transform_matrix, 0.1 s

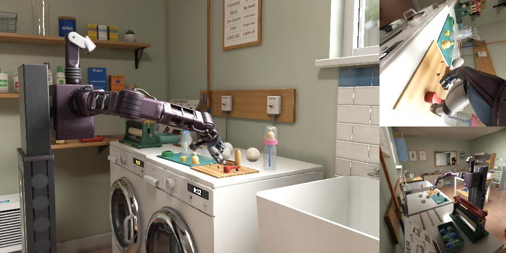R 492 -445 903, 54 -20 -82, 34 94 0, 46, tips 12 10 104, 20 69 105, 5 69 105, -8 34 56, -18 33 50. Base. Camera -276 -1521 1157, 50 86 -9, 86 -50 0
matrix: -0.772 0.338 0.539 0.492 0.274 0.941 -0.197 -0.445 -0.574 -0.005 -0.819 0.903; gripper: 0.046; thumb: 0.012 0.010 0.104; index: 0.020 0.069 0.105; middle: 0.005 0.069 0.105; ring: -0.008 0.034 0.056; little: -0.018 0.033 0.050
base: 0.000 0.000 0.000

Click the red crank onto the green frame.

matrix: -0.770 0.338 0.541 0.505 0.274 0.941 -0.199 -0.449 -0.576 -0.005 -0.817 0.884; gripper: 0.047; thumb: 0.012 0.009 0.104; little: -0.017 0.033 0.050
